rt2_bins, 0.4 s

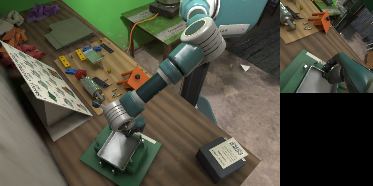R 463 -465 864, 17 -16 -97, -76 60 -23, 0, tips 14 38 124, 23 50 126, 7 52 125, -10 43 56, -22 42 51. Base. Camera 838 -437 1556, -64 4 -77, 8 100 -2

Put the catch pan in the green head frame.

0 128 128 120 128 128 128 255 128 128 128 128 128 128 128 128 128 128 128 128 128 128 128 128 128 128
